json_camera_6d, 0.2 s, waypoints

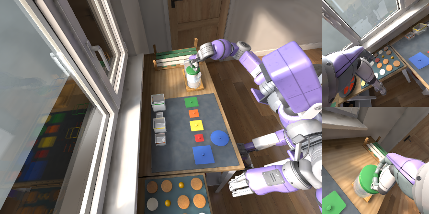R 224 -261 1069, 11 60 79, -38 -71 60, 4, tips 17 33 106, 18 59 108, 6 45 63, -10 43 55. L 289 247 498, 14 62 77, 99 -12 -8, 96, tips 15 12 123, 21 -106 124, 4 -106 125, -13 -107 122. Base. Camera 915, -13 -62 -77
{"right": {"position": [0.224, -0.261, 1.069], "rotation": [-0.916, 0.370, -0.153, -0.385, -0.705, 0.595], "gripper": 0.004, "thumb": [0.017, 0.033, 0.106], "index": [0.018, 0.059, 0.108], "middle": [0.006, 0.045, 0.063], "ring": [-0.010, 0.043, 0.055]}, "left": {"position": [0.289, 0.247, 0.498], "rotation": [-0.047, -0.776, 0.628, 0.990, -0.121, -0.076], "gripper": 0.096, "thumb": [0.015, 0.012, 0.123], "index": [0.021, -0.106, 0.124], "middle": [0.004, -0.106, 0.125], "ring": [-0.013, -0.107, 0.122]}, "base": [0.000, 0.000, 0.000]}

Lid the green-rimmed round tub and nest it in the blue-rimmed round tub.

{"right": {"position": [0.233, -0.293, 1.087], "rotation": [-0.916, 0.370, -0.154, -0.385, -0.708, 0.592], "gripper": 0.000, "thumb": [0.018, 0.041, 0.102], "index": [0.020, 0.050, 0.103], "middle": [0.006, 0.045, 0.063], "ring": [-0.010, 0.043, 0.055]}, "left": {"position": [0.290, 0.246, 0.498], "rotation": [-0.047, -0.776, 0.629, 0.990, -0.121, -0.076], "gripper": 0.096, "thumb": [0.015, 0.012, 0.123], "index": [0.021, -0.106, 0.124], "middle": [0.004, -0.106, 0.125], "ring": [-0.013, -0.107, 0.122]}, "base": [0.000, 0.000, 0.000]}
